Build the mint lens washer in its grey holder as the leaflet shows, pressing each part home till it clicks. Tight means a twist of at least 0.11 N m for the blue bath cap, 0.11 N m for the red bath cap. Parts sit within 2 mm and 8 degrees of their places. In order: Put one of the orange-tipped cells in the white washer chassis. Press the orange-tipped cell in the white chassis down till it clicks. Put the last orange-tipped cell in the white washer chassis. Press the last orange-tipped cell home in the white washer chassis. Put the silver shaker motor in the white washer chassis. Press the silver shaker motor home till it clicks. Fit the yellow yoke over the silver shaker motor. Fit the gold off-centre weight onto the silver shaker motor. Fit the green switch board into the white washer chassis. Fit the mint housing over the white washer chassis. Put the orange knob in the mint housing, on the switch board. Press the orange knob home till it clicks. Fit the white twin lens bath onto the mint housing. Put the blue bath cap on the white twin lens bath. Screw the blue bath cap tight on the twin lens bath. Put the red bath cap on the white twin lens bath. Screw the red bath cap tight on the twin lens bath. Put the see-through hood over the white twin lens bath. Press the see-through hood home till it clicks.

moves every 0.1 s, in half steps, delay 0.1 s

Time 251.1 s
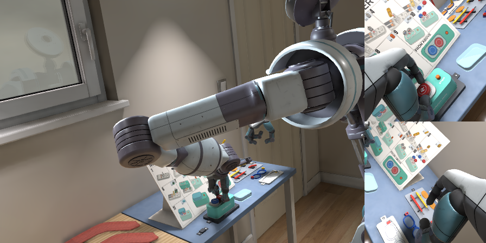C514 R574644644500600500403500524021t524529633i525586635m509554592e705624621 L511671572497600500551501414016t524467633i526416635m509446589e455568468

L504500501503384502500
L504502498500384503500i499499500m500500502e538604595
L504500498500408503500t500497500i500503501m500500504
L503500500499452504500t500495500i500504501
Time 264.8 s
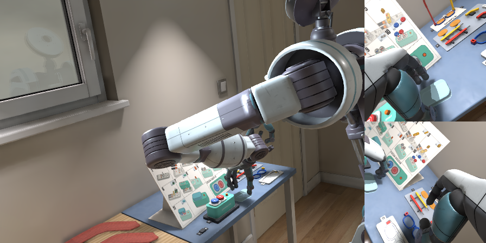C514 R574644644500600500403500524021t524529633i525586635m509554592e705624621 L537675597499600501564502423066t522485653i534399655m509399654e466588510

L504530508
L500526500
L500516500
hold
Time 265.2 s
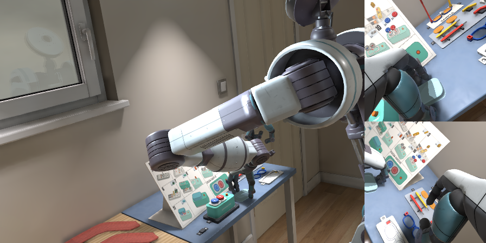C514 R574644644500600500403500524021t524529633i525586635m509554592e705624621 L538682600499600501564502423066t522485653i534399655m509399654e469592512

hold
hold
Lt500496500i500503500m500503500
Lt500494500i500505500m500505500
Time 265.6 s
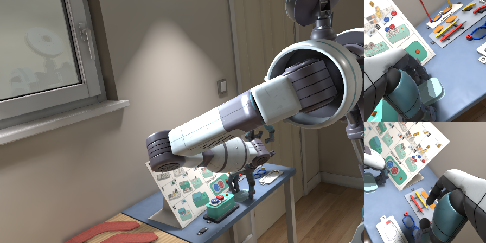C514 R574644645500600500403500524021t524529633i525586635m509554592e705624621 L539682600499600501564502423066t522485653i534399655m509399654e469592512

Li500505500m500505500
Lt500496500i500505500m500505500
Lt500497500i500505500m500505500
Lt500497500i500505500m500505500
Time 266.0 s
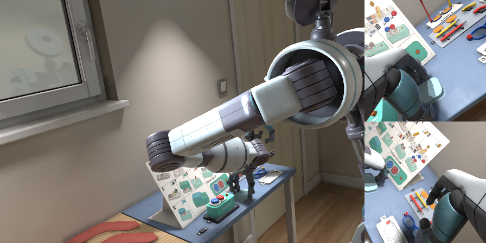C514 R574644644500600500403500524021t524529633i525586635m509554592e705624621 L539682600499600501564502423054t522479653i534405655m509405654e469592512

Lt500497500i500505500m500505500
Lt500496500i500505500m500505500
Li500505500m500505500
Li500502500m500501500
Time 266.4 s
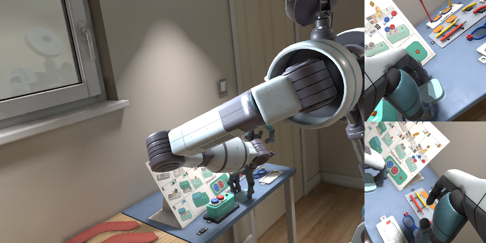C514 R574644644500600500403500524021t524529633i525586635m509554592e705624621 L539682600499600501564502423046t522477653i534411655m509411655e469592512

Lt500488498i499505499m500504498
Lt501479496i499509498m500508497
Lt502476495i499511497m500510496
Lt502476495i499513497m499512497
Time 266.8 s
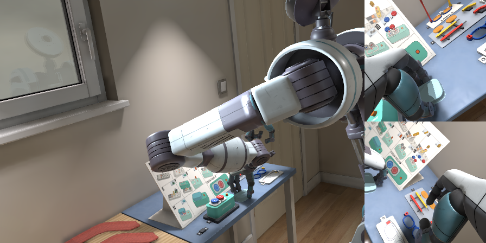C514 R574644644500600500403500524021t524529633i525586635m509554592e705624621 L539682600499600501564502423043t521475653i534412655m509412654e469592512

L500496500
L500488500
L498474499e493482500
L497458498e488472499
